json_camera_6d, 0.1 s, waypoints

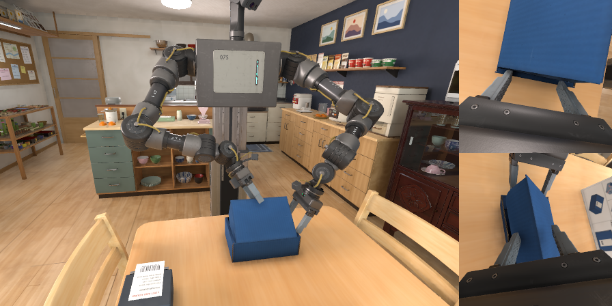R 100 169 837, 56 82 -11, 16 -24 -96, 60. L 232 249 842, -45 87 20, -17 -31 94, 84. Base. Camera 1290, 2 -95 -31
{"right": {"position": [0.100, 0.169, 0.837], "rotation": [0.809, -0.523, 0.267, 0.162, -0.238, -0.958], "gripper": 0.060}, "left": {"position": [0.232, 0.249, 0.842], "rotation": [-0.876, -0.389, -0.285, -0.168, -0.307, 0.937], "gripper": 0.084}, "base": [0.000, 0.000, 0.000]}

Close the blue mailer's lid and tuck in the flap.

{"right": {"position": [0.099, 0.188, 0.840], "rotation": [0.812, -0.524, 0.255, 0.163, -0.216, -0.963], "gripper": 0.059}, "left": {"position": [0.234, 0.261, 0.847], "rotation": [-0.885, -0.371, -0.282, -0.170, -0.307, 0.936], "gripper": 0.084}, "base": [0.000, 0.000, 0.000]}
